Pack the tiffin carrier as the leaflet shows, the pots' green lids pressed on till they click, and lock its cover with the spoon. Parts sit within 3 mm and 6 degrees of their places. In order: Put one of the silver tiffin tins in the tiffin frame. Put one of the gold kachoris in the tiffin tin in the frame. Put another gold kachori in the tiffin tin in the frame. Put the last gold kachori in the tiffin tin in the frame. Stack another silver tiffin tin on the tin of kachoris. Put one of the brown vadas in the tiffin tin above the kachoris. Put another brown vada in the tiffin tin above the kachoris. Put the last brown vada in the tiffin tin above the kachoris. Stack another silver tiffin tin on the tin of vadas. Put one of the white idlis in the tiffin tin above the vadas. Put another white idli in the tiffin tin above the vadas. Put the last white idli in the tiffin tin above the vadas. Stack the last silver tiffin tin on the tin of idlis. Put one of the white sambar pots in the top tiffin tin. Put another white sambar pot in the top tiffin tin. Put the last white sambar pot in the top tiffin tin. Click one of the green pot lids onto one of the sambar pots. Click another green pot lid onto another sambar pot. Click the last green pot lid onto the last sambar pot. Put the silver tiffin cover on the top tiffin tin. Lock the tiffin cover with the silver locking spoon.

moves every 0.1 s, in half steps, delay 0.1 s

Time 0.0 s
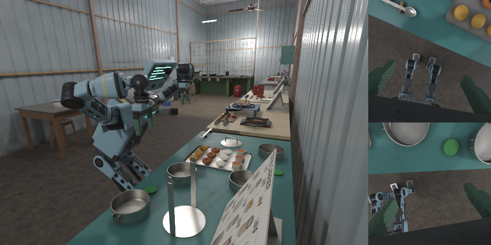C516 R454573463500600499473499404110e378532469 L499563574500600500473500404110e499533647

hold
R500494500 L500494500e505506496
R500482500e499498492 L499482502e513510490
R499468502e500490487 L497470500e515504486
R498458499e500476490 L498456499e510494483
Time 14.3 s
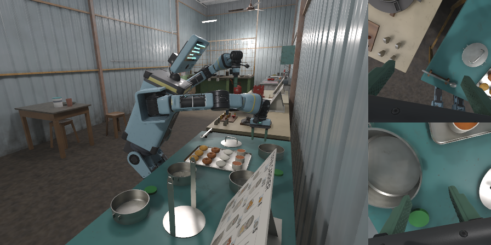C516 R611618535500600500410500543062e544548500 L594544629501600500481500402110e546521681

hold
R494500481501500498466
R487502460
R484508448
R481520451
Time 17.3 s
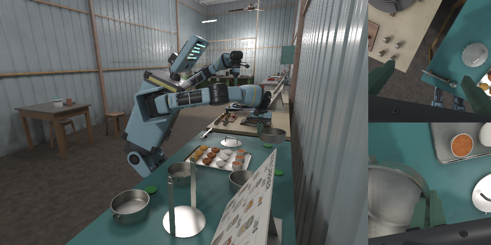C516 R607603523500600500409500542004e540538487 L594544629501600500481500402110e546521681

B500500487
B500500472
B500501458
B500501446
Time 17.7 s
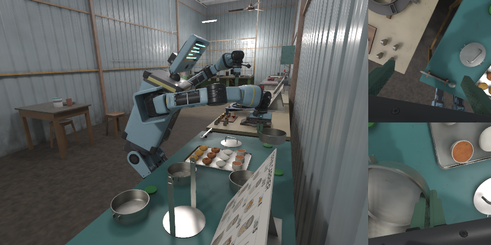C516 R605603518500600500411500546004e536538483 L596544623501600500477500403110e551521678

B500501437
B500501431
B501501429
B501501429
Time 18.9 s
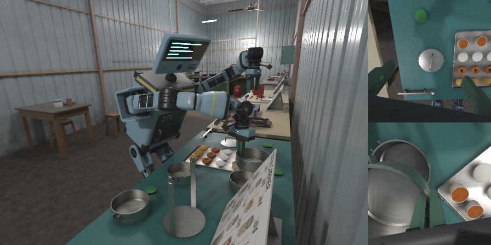C516 R561603457500600500442500582004e484538458 L603544554501600500435500424110e588521624

hold
hold
hold
R498478499500498500500
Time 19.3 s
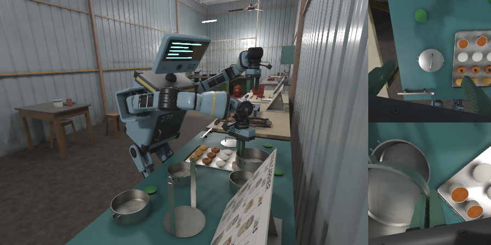C516 R561603457500600500442500582004e485538459 L602544555501600500435500424110e587521624

R495454496500494500500
R484436481498488499500
R469432464498480499500
R454440448500472500500
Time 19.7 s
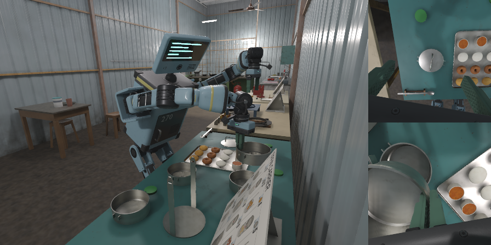C516 R559593454500600500437500577004e482534458 L603544555501600500435500424110e587521624

R445452437500468500500e448478469
R440460430500466500500e444482468
R438466429499464502500e443484473
R439470427500464500500
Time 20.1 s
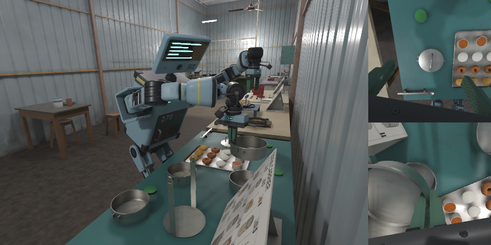C516 R546583440500600500419500559004e471530451 L602544554501600500435500424110e587521624

R437472428500466500500
R438470426498466499500
R438470426497464500500
R438470429499464502500e461492488
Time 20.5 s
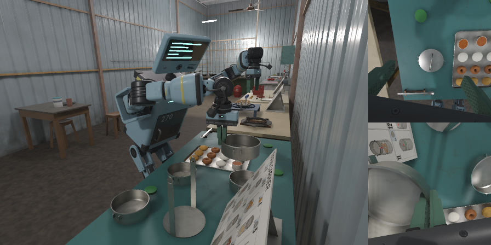C516 R533577424500600500407500536004e460529446 L602544554501600500435500424110e587521624

R439470427500464500500e464492491
R441472429498466499500e467496490
R445474434498468499500e473498492
R455480449498474499500e485498494
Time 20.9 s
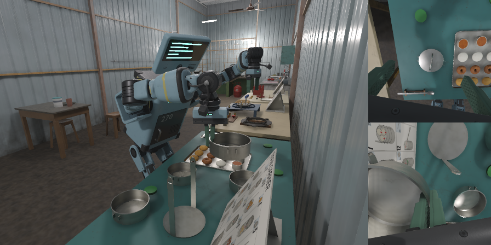C516 R519571408500600500400500510004e452528443 L602544554501600500435500424110e587521624

R471486466500484500500e490496500
R486492485500492500500e498498499
R498494496
hold
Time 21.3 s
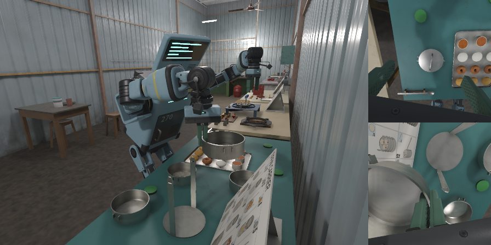C516 R513568402500600500400500499004e449527443 L602544554501600500435500424110e587521624

hold
R478498499500510500500
R453500500500522500500
R428500499501534498500
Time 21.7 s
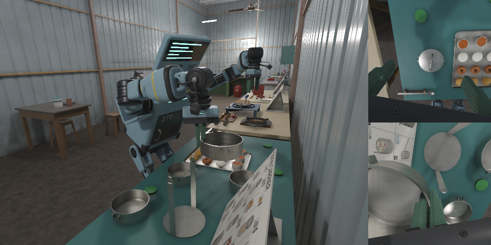C516 R510568402500600500400500504004e447527442 L603544555501600500435500424110e587521624

R416502499501542498500
R408504499500544500500
R410508500500542500500e412510497
R426514499501536498500e427510501
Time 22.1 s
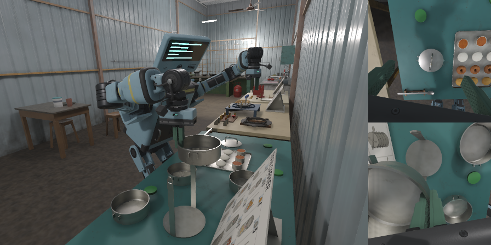C516 R492569402500600499406500535004e428529439 L602544554501600500435500424110e587521624

R446520499503528500500
R470526500502516501500
R490530500
R500526500
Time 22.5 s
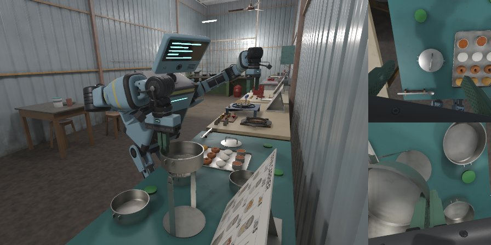C516 R481574402500600500414500551004e416532440 L602544554501600500435500424110e587521624

R502520501
R500512500498500499500
hold
hold
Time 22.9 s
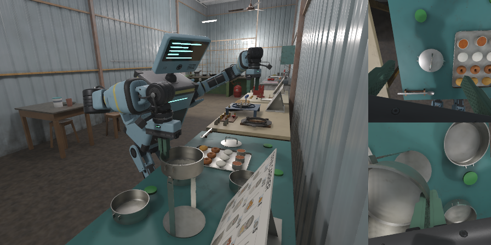C516 R482578402500600500414500550004e415534439 L602544554501600500435500424110e587521624

hold
R500514500
R500532500
R500542500
R503544500
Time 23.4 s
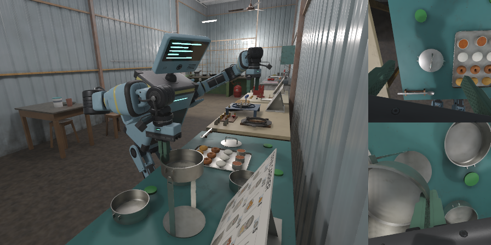C516 R481582402500600500414500550004e415535439 L602544555501600500435500424110e587521624

R502556501
R502570501501500498500e497516498
R500578500
R501580498
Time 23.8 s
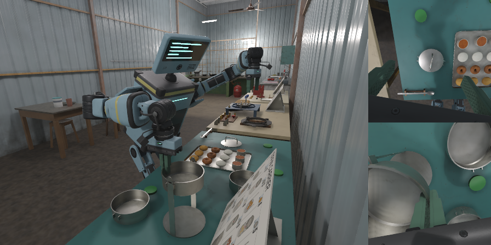C516 R482594402500600500414500550004e414539438 L602544555501600500435500424110e587521624

R500584500
R500584500
R500580500
R500574500e514518495
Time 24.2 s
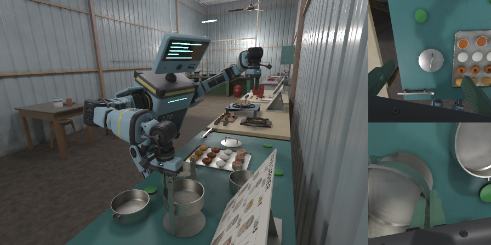C516 R482613402500600500414500550004e415545438 L602544554501600500435500424110e587521624

R500558500
R502538501
R502526501
R500520500
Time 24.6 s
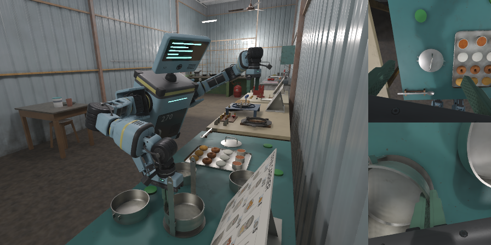C516 R482626402500600500414500550004e417549437 L602544554501600500435500424110e587521624

R501510498
R500504500
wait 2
R501500498
hold
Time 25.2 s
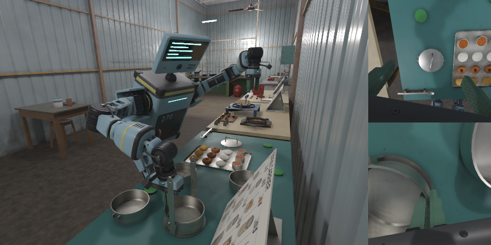C516 R482628401500600500413500550004e417550437 L602544555501600500435500424110e587521624

hold
R500500500
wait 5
R500500500500500500540
R500500500500500500540
R500500500500500500540
R500500500500500500540
R500500500500500500540
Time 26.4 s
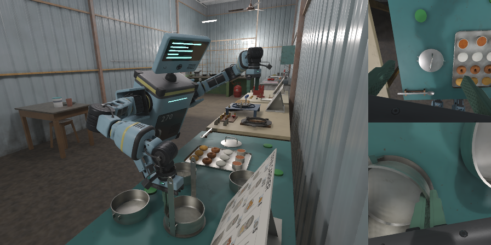C516 R482628401500600500413500550004e418550437 L602544555501600500435500424110e587521624

R500500500500500500540
R500500500500500500540
R500500500500500500533
hold
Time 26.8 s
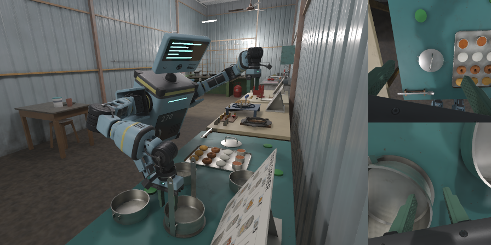C516 R482628401500600500413500550051e418550437 L602544555501600500435500424110e587521624

hold
R500490500
R500470500
R500442503
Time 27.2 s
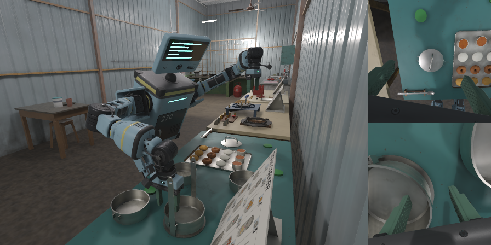C516 R482627401500600500413500550062e417549437 L602544554501600500435500424110e587521624

R501416506
R504408515500496500500
R507412530503490500500e486470505
R512432551503484500500e490476507
